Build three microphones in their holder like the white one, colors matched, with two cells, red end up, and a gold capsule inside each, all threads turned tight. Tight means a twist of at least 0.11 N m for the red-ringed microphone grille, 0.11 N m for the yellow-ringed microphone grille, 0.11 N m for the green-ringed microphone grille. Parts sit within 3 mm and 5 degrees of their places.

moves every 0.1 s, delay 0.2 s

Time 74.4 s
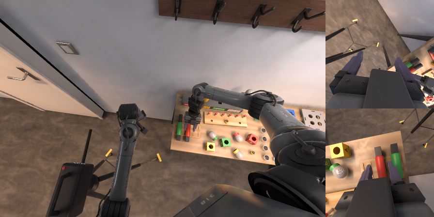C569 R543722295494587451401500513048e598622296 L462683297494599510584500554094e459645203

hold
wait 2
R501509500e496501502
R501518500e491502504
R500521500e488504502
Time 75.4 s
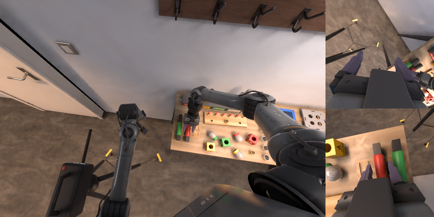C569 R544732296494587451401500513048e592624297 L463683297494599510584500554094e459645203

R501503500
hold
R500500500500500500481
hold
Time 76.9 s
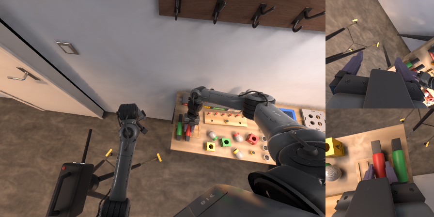C569 R544728297494589454401500513034e597621297 L463683298494599510584500554094e459645203

R503492525517501497500
R503492525518500497500
R503492525518500497500
R502492525518501498500
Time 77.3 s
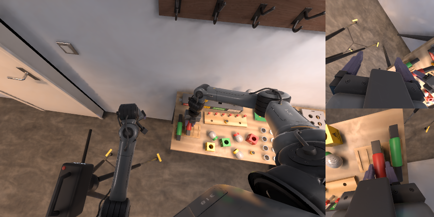C569 R545724308497598479401500514034e605617298 L463683297494599510584500554094e459645203

R503492525518501498500
R503491525518500497500
R503491525518500497500
R503491524518501497500
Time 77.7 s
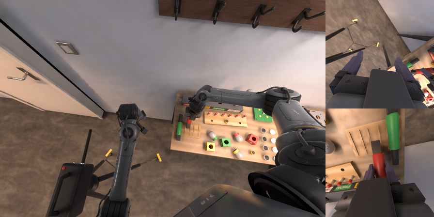C569 R546721319501600507401500515034e609613297 L463683297494599510584500554094e459645203

R504490524518501497500
R503490524519500497500
R502490525519500497500
R502490525518501497500
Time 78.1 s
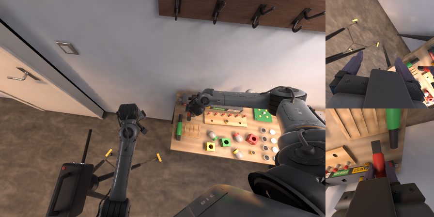C569 R547716330506594534401500516034e612612297 L463683297494599510584500554094e459645203

R503489525518501497500
R503488524518500497500
R503488523518500497500
R503488524518500497500
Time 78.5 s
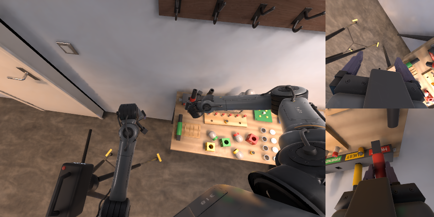C569 R548712341510580559401500517034e611609299 L463683297494599510584500554094e459645203

R502488524518500497500
R502488522518501497500
R502490519516501497500
R502497512510500498500
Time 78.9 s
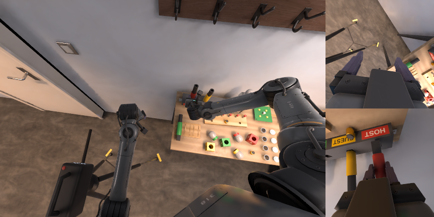C569 R550707351514561578401500517034e601607307 L463683297494599510584500554094e459645203

R501503506505500499500
R500505502
hold
R500501500
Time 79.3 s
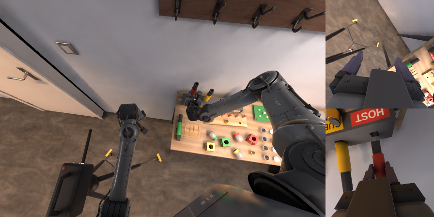C569 R550706356515550585402500518034e594608309 L463683297494599510584500554094e459645203

hold
hold
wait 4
R500506500
R500512500501500500500
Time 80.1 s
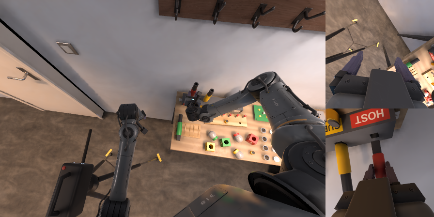C569 R550707356515550585402500518034e594608309 L463683297494599510584500554094e459645203

R500511499
R500507499
R501505501
R500505501
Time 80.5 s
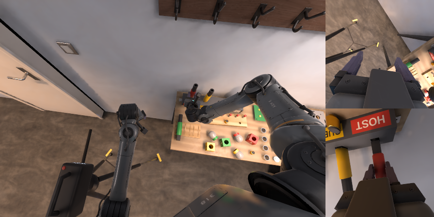C569 R550711356515549586402500518034e592611307 L462683297494599510584500554094e459645203

R500503500
R500501500
hold
hold
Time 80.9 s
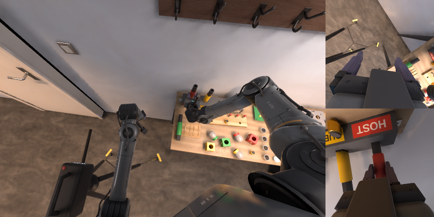C569 R550712356515549586402500518034e592612307 L463683297494599510584500554094e459645203

R500505500
R500510500
R500511500
R500510500
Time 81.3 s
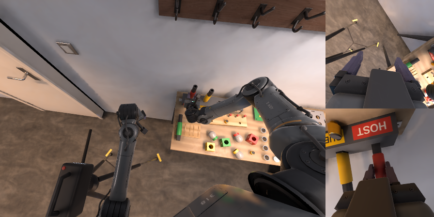C569 R550715356515549586402500518034e591614306 L463683297494599510584500554094e459645203

R500509500
R500507500
R500503500
hold
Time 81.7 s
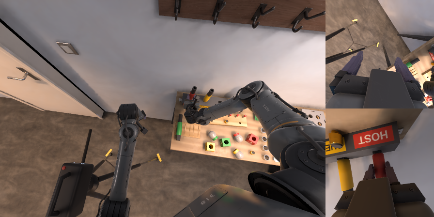C569 R550719356515549586402500518034e589617304 L463683297494599510584500554094e459645203

hold
R501501500500500500514
hold
hold
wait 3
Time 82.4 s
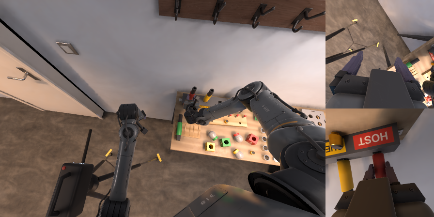C569 R550719356515549586402500518038e589617304 L463683297494599510584500554094e459645203

R498496494
R496491484
R495489477497500501500
R493491474492500501500
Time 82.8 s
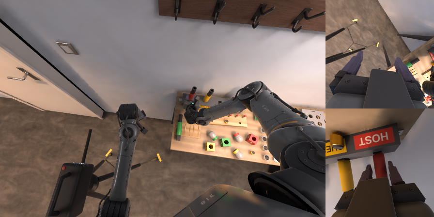C569 R550718354515549586402500518048e589616305 L463683297494599510584500554094e459645203

R493496474488500502500
R492501477485500503500
R492503481484500503500
R492504483484499503500
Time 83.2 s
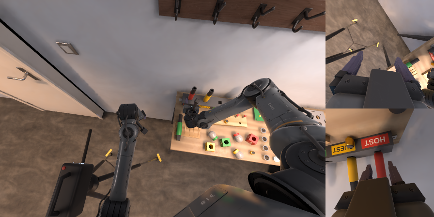C569 R547715342514561578402500518048e598613303 L462683297494599510584500554094e459645203

R492504484484499503500
R492503485484499503500
R492502485485499503500
R493502484485500503500
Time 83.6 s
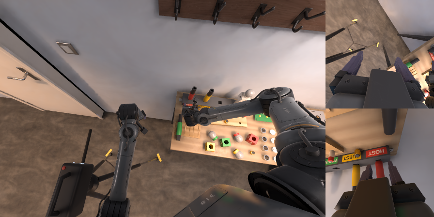C569 R543717334511579561401500517048e608617295 L463683297494599510584500554094e459645203

R493503483484500503500
R492503483483500503500
R492503482483499503500
R492503481483499503500
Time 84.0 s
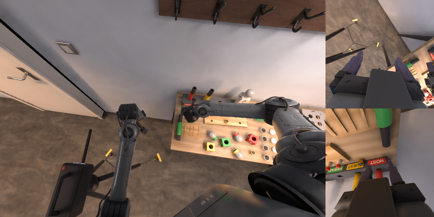C569 R540718327506591540401500516048e609622288 L463683297494599510584500554094e459645203

R493502481482500502500
R493502481482499502500
R492502481483499503500
R492501481483500503500
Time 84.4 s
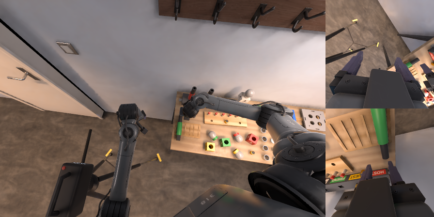C569 R537719319502599514401500515048e604627287 L463683297494599510584500554094e459645203

R492501481482499502500e483501510
R492501481482499502500e484497514
R492500482483499503500e484497513
R492500481483499503500e484497512
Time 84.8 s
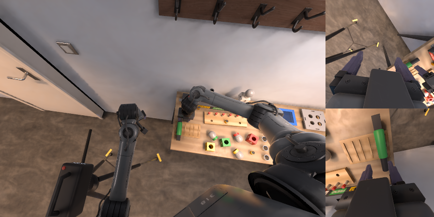C569 R533720310498599488401500514048e597627291 L462683297494599510584500554094e459645203

R492500481483500502500e483496512
R493499483484500502500e482497512
R494502486486499502500e483498509
R496507490490499501500e484499506
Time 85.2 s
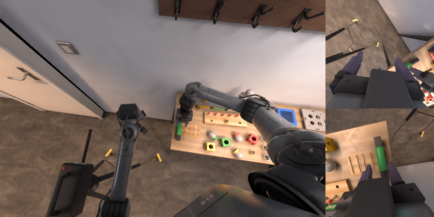C569 R530720301495593462401500514048e590626296 L463683297494599510584500554094e459645203

R497507494495500501500
hold
hold
R500500501500500500500
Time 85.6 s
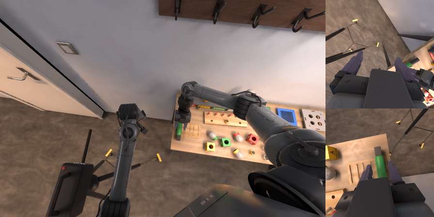C569 R528722297493587451401500513048e585626297 L462683297494599510584500554094e459645203

R500500500
hold
hold
hold
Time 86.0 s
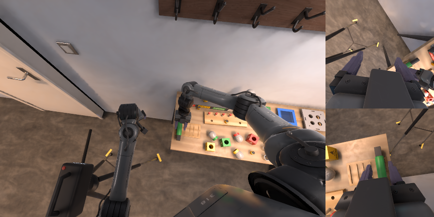C569 R529722297493587451401500513048e585626297 L463683297494599510584500554094e459645203

R500509500e495499502
R501518500e490499504
R501521500
R501520500
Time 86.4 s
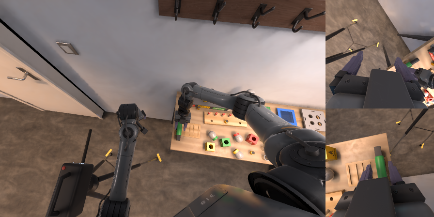C569 R529726297493587451401500513048e583626298 L463683297494599510584500554094e459645203

R500519500
R499517500
R500509500
hold
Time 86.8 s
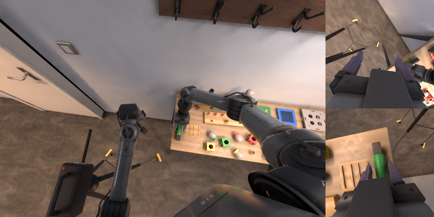C569 R529734297493587451401500513048e577628297 L463683297494599510584500554094e459645203

hold
R500500500500500500481
hold
hold
hold
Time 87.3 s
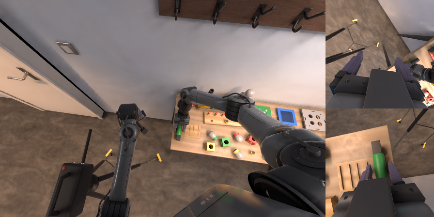C569 R529735297493587451401500513048e577628297 L463683297494599510584500554094e459645203

hold
hold
hold
hold
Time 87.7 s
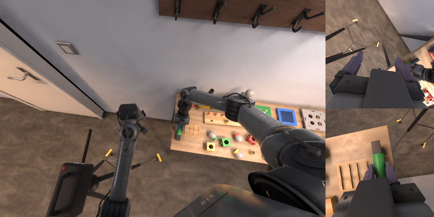C569 R529735298493587451401500513034e577628297 L463683297494599510584500554094e459645203

R500500500500500500493
R500500500500500500504
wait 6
R501488500
R504477502502500499500
R515477508508500499500
R526482511513500498500
R532486512516501498500
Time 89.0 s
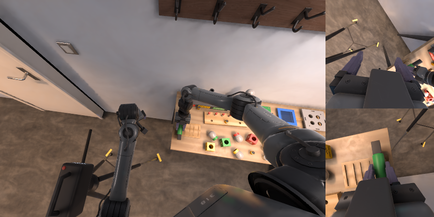C569 R531728299494590456401500513034e587625297 L462683298494599510584500554094e459645203

R531487514517501498500
R531487514517500497500
R531488514517500497500
R532488514517501498500
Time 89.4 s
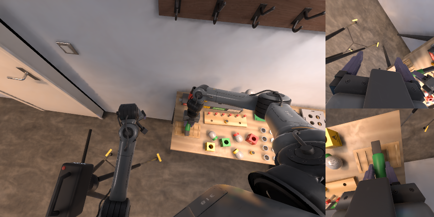C569 R546721305498598481401500514034e607617295 L462683297494599510584500554094e459645203

R533487514517501498500
R533487515517500497500
R532487515517500497500
R531487515518501497500
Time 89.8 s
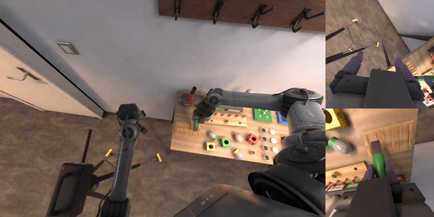C569 R560716312501600507401500514034e622606292 L463683297494599510584500554094e459645203

R531488515518501497500
R530490516517500498500
R529490519516500498500
R527491520516501497500
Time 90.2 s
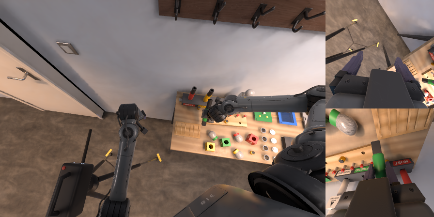C569 R574711319505594533401500515034e631595289 L462683297494599510584500554094e459645203

R525493520516501497500
R524494520516500498500
R524494522515500498500
R524495524516501497500
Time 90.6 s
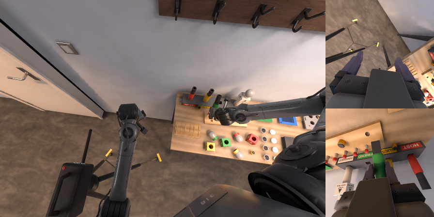C569 R585707328509583555401500516034e635590287 L463683297494599510584500554094e459645203

R524496526517501497500
R524497526517500497500
R524497527517500497500
R522497525516501497500
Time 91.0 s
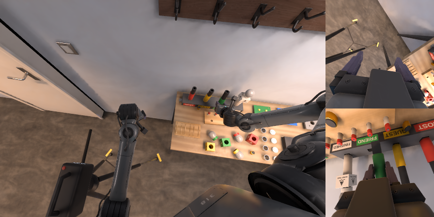C569 R596705339513567573401500517034e634595285 L463683297494599510584500554094e459645203

R518498521514501498500
R511502513509500499500
R504506506504500499500
R501505503
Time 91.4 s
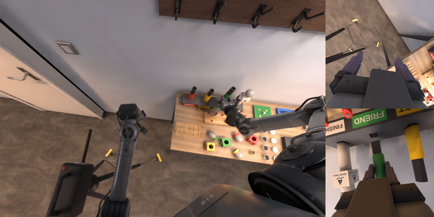C569 R604705348515551585402500518034e632603283 L463683297494599510584500554094e459645203

R500503502501500500500
hold
hold
hold
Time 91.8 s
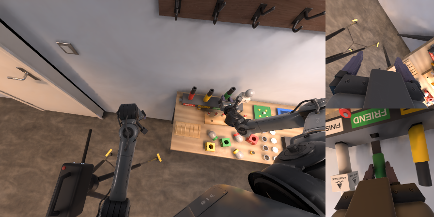C569 R605707348516550585402500518034e631605283 L463683297494599510584500554094e459645203

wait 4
R500506500
R500512500
R499511500
R500508500
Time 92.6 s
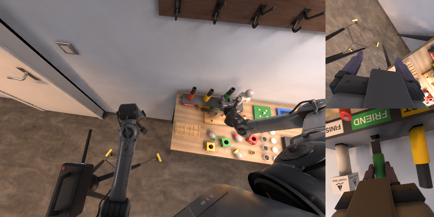C569 R605709349516550585402500518034e630607282 L463683297494599510584500554094e459645203

R500506500
R500505499
R500503500
hold
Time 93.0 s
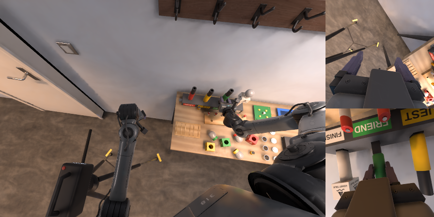C569 R605712348516550585402500518034e628610281 L462683297494599510584500554094e459645203

hold
R500504500
R500510500
R500512500
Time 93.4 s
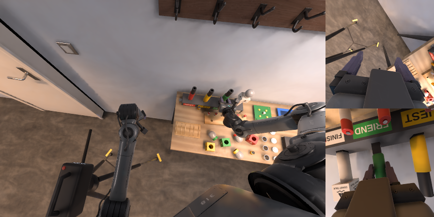C569 R605713349515550585402500518034e628611281 L463683297494599510584500554094e459645203

R500511500
R500508500
R500506500
hold
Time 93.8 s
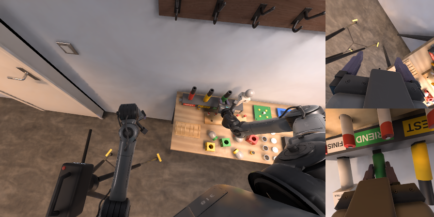C569 R605718349516550585402500518034e625615280 L462683297494599510584500554094e459645203

R500501500
hold
R500501500500499500500
hold
hold
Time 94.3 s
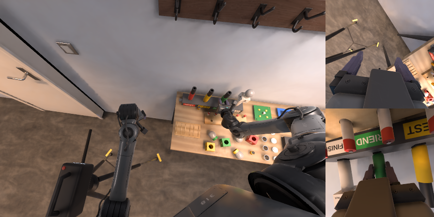C569 R605719349515549586402500517034e625615280 L463684297494599510584500554094e459645203

R500501500500500500514
hold
hold
hold
R500499498
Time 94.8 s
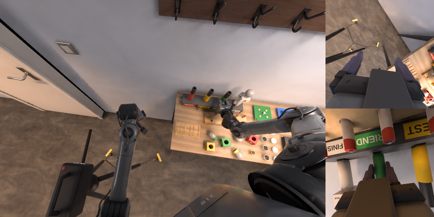C569 R605719349515549586401500517047e625615280 L463684297494599510584500554094e459645203

R498494490
R497489481499500500500
R497490476495501501500
R499492478491501502500
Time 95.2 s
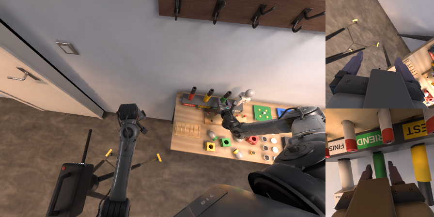C569 R604718345515550586401500517048e627613279 L463683297494599510584500554094e459645203

R500498485487501503500
R502503491484501503487
R502504494483501503500
R502504494483502504500
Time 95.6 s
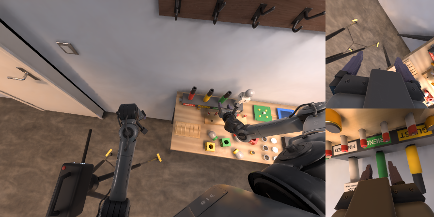C569 R604715337514563576402500519048e633602282 L463684297494599510584500554094e459645203

R502504493483502504500
R503504493483502504500
R503504492483502504500
R503503492482501504500
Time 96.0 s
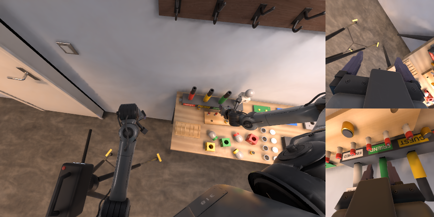C569 R605717334512581557402500521035e635591286 L463683297494599510584500554094e459645203

R502503492482501504500
R503503492483502504500
R502503491483502504500
R503503491483501504500
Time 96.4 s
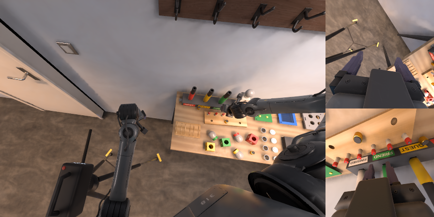C569 R606719331508594534403500524035e635587288 L463683297494599510584500554094e459645203

R502502493484501504500
R502503492485501504500
R500506494488501503500
R500509496493501502500
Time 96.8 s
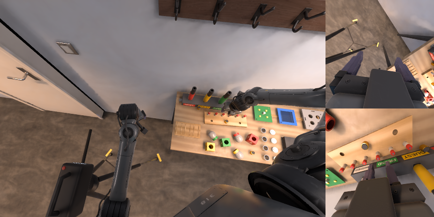C569 R607720327502599510403500526035e634588289 L463683297494599510584500554094e459645203

R500507498497500501500
R501502499499500500500
hold
R500500501
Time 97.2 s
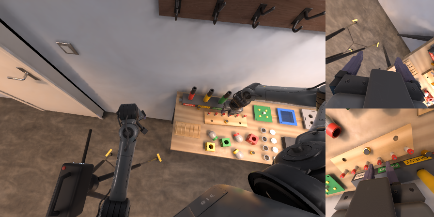C569 R607723326500600500404500527035e632592290 L463683297494599510584500554094e459645203

R500502500500500500497
R500507500
R501513499
R501516499
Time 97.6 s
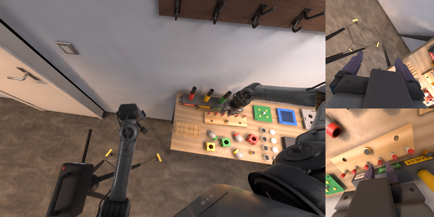C569 R607724326500600500404500527032e632593290 L463683297494599510584500554094e459645203

R501515500
R500509500
hold
hold
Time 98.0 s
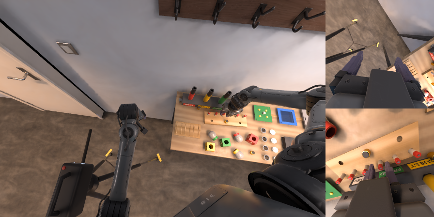C569 R608730325500600500404500527032e630598290 L463683297494599510584500554094e459645203

R500499501500500500479
hold
hold
hold
hold
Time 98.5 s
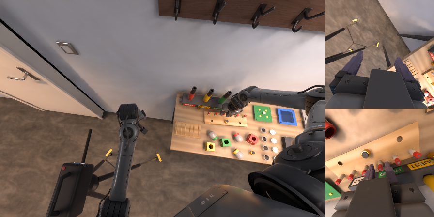C569 R608730326500600500404500527031e630598290 L463683297494599510584500554094e459645203

hold
hold
R500500500500500500497
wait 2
R500487500
R500473500
